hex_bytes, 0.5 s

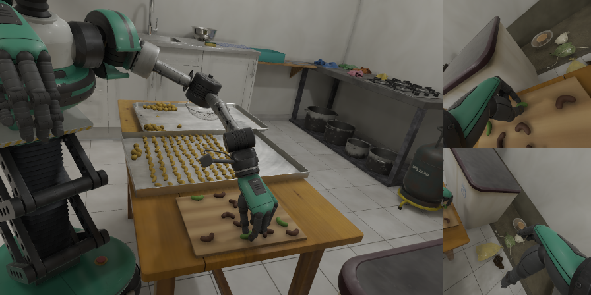R -232 153 372, 0 100 0, 77 0 -64, 96, tips 15 -12 123, 21 106 124, 4 106 125, -13 107 122, -28 104 102. L 125 464 554, 1 100 1, -57 0 82, 0, tips 15 -38 125, 16 -59 126, 7 -44 70, -10 -40 62, -21 -39 56. Base. Camera 490, 5 41 91, 99 -13 0

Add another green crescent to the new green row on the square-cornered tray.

8008008008008008000008008008008008008008008008008008008008008008007FD806732800800800FFF8008008008008008008017FE7DA8027ED7F07FA7F27EC800800800
